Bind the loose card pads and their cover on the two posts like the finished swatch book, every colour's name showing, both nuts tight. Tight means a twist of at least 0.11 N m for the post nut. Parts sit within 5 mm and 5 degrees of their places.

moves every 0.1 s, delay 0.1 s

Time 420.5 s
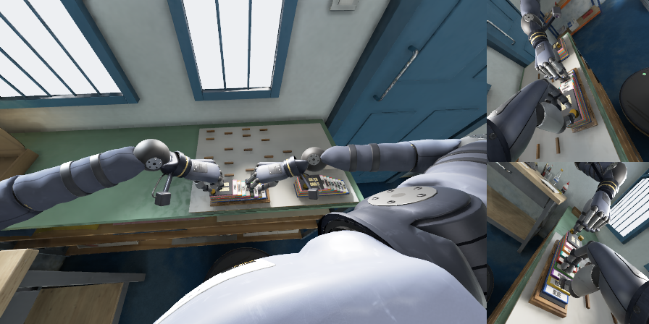C555 R509630318465594499406465495016t515532624i524562625m507562625r490540566l479539559e617562301 L472618312500600500402500481000t514462623i516438625m506456574r490460566l479461560e379563271 E477555

Lt501499501i500504500
Rm500502503 L500501500i500505500
R501504501 Lt501498501i500505500
Lt501497501i500500499
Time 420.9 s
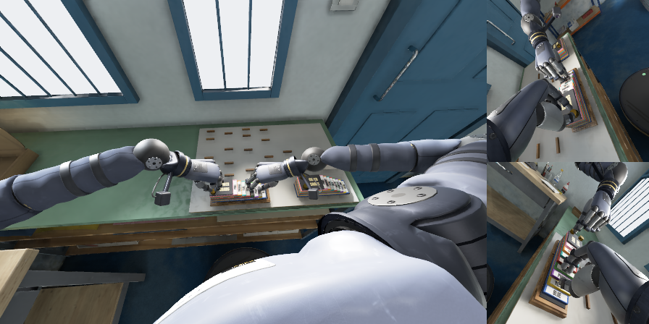C555 R509630318465594499406465495015t515532624i524562625m506561625r490540566l479539559e617562301 L472618312500600500402500480000t514461624i516442626m506456574r490460566l479461560e379563271 E477555

Rm500503502 Lt501496500i500499499
L499501501t502489496i502513496m500501499l500500499
Lt504475488i505527489m500500497r500500497l500500497
Lt507464478i508538478m500500497l501500497
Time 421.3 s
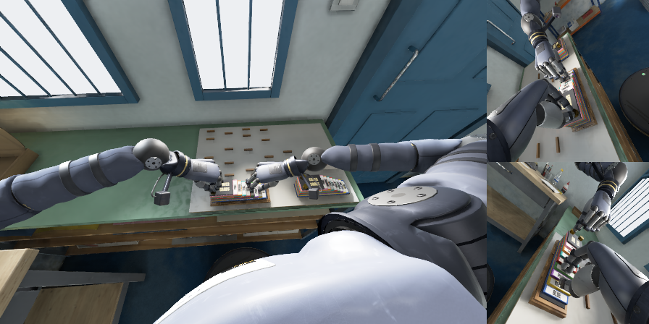C555 R509630318466594499406466495015t515532624i524562625m506561626r490540566l479539559e617562301 L472618312500600500402500480000t514459624i516446625m506456574r490460566l479461559e379563271 E477555

Lt507462477i509538476m500500497r500500497
Rm500503501 Li509537475m500500497r500500497l501499497
Lm500500497
Lm500500497r500500497l500500498
Lm500500497r500499497l500500498
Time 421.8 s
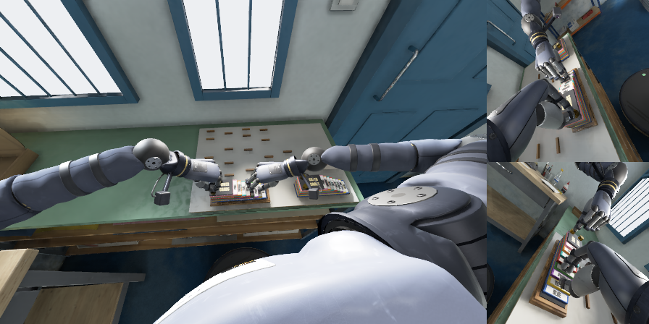C555 R509630318466594499406466495016t515532624i524562625m506562625r490540566l479539559e617562301 L472618312501600500402501481000t514459624i516447625m506456569r490460561l479460555e379563270 E477555

R500505500
Lm500500497r500499498l500499498
hold
R500504501 Lm500500497r500499498
Lm500499498l500499499
R500505501
